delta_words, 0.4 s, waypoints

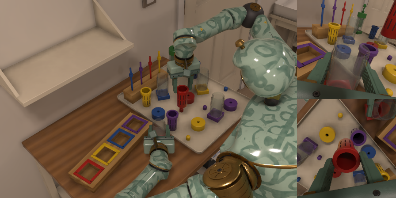R 101 802 977, 0 100 1, -96 0 -27, 48. L 7 933 892, 2 13 99, 100 0 -2, 54. Base. Camera 1017, -2 66 75, 100 4 0

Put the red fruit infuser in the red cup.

R left 85 up 16 near 83 tipaway 0 close 10 L down 1 tipaway 0 close 10 B500500500
